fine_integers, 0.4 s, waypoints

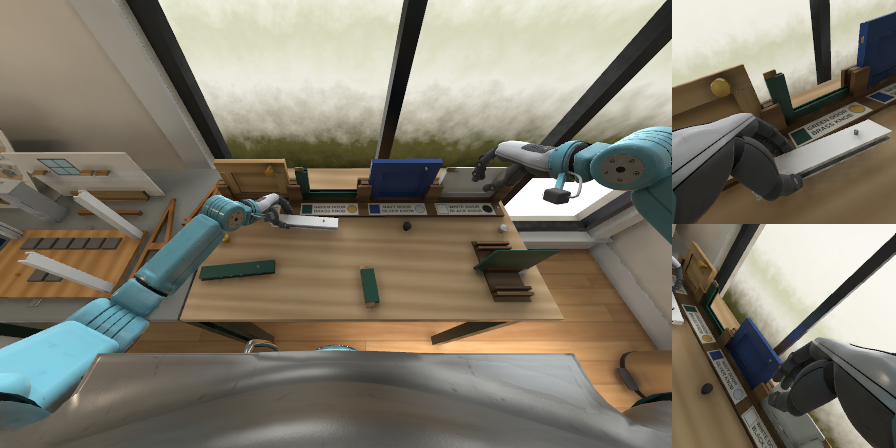R 481 -340 261, 19 8 -98, 91 36 21, 14, tips 15 32 125, 24 62 126, 6 61 125. L 519 153 57, 0 -42 -91, -100 2 0, 30, tips 15 -24 124, 24 -69 126, 7 -69 125. Base. Head 0 56. Camera 114 0 631, 56 0 -83, 0 -100 0
48130,-33989,26069,16900,24960,2607,1399,1477,3247,12468,2435,6156,12566,640,6135,12512,51855,15251,5693,19640,-19959,4380,3026,1479,-2353,12402,2405,-6880,12583,695,-6877,12471,0,0,0,-3,9782

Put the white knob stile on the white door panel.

48128,-33991,26064,16902,24959,2605,1419,1483,3200,12466,2434,6162,12565,636,6071,12509,51842,15252,6990,19620,-19948,4379,1525,1980,-6358,10701,2101,-4477,11683,541,-5027,11722,0,-20,0,-1,9783
